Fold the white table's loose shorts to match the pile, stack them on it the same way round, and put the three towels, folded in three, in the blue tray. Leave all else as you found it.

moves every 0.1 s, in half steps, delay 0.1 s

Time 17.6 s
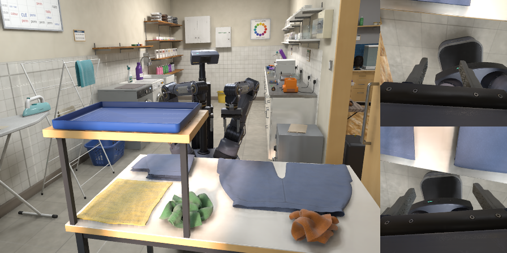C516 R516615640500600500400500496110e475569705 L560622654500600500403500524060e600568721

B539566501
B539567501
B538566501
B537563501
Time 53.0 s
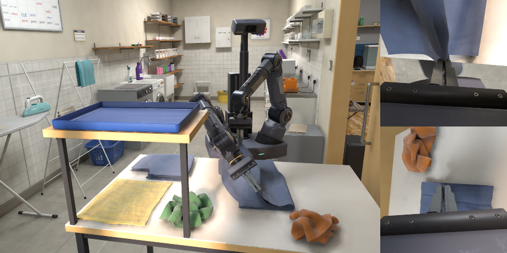C516 R561637507551568447419558497004e512571610 L562627618501600500403501524003e612528665

R482522507 L472552509
R484522507 L474554509
R484522507 L474552507
R484522507 L476550508
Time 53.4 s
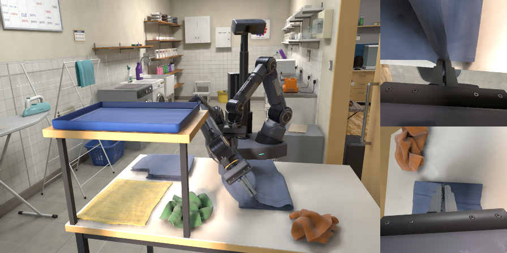C516 R557642509551568447419559497004e508574610 L555639620501600500403500524003e604532661

R487520506 L478544506
R489516504 L482534507
R495510503 L489522506
R499504504 L495510503
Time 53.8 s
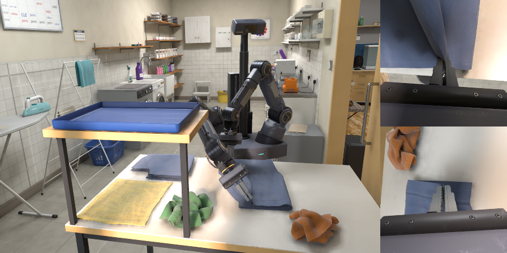C516 R554647509551568447419559497004e506576610 L551648621500600500403500524003e596537659

hold
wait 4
R502496500
hold
hold
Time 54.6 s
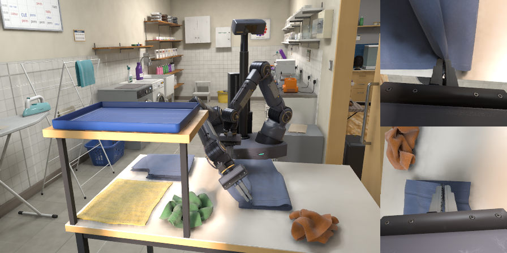C516 R554647509551568447419559497004e505576610 L550649621500600500403500524003e595538658

hold
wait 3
R502496502500500500514 L502498502500500502515e495500505
R502494502500500500531 L502496502500500502532e495500505
R500490502 L500494502500500500500e498500502
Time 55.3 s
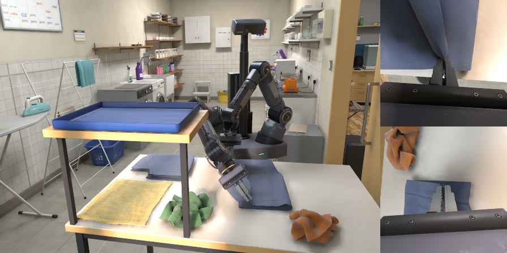C516 R554647509551568447419559497004e505576610 L550648621500600500403500524003e595537659

R497488504500500500535 L497494504500500500540e500500498
R497488504 L495492503500500500540
R497488506500500500508 L495488503500500500533
R492484509 L493480503
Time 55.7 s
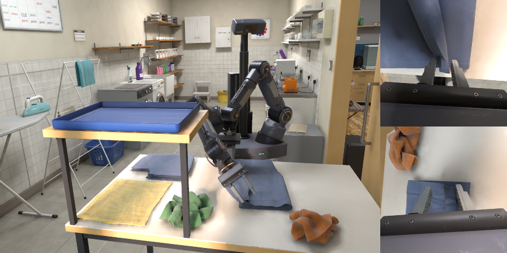C516 R553645509551568447419559497047e505575611 L549647621500600500403500524035e595537659

R485478513 L491472504500500500507
R479470516 L489464506
R478466518500500500503 L491458504
R480460519 L495454503
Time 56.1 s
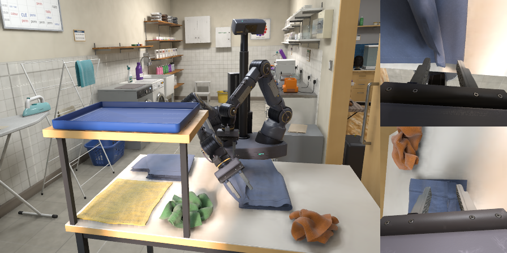C516 R549640512551568447419559497050e503572613 L547641622500600500403500524049e596536661

R482458521 L500454502
R486458520 L504454501
R490458519 L508454501
R492456519 L510454500
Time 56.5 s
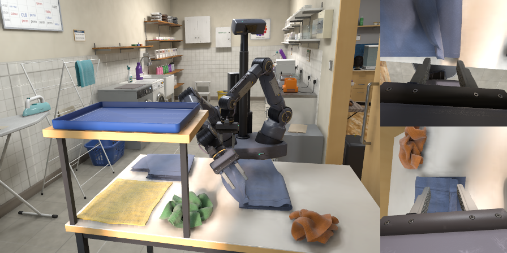C516 R545632516551568447419559497050e500565618 L547631622500600500403500524049e599533663

R492456519 L510456500
R495460517 L510460500
R497468514 L508468500
R500480508 L506480499
